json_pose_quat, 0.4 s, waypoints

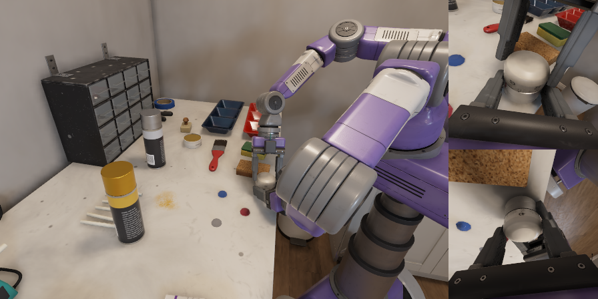R 275 267 800, -34 23 -91, -55 -83 0, 61. L 267 268 760, 92 -15 -37, -16 -99 0, 61. Camera -179 731 1267, 72 -48 -51, -54 -84 3
{"right": {"position": [0.275, 0.267, 0.800], "rotation": [0.062, -0.936, 0.281, 0.201], "gripper": 0.061}, "left": {"position": [0.267, 0.268, 0.760], "rotation": [0.044, 0.825, -0.066, 0.559], "gripper": 0.061}}

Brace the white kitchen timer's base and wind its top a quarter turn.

{"right": {"position": [0.275, 0.266, 0.801], "rotation": [0.085, -0.888, 0.409, 0.190], "gripper": 0.057}, "left": {"position": [0.266, 0.269, 0.760], "rotation": [0.044, 0.826, -0.064, 0.559], "gripper": 0.057}}
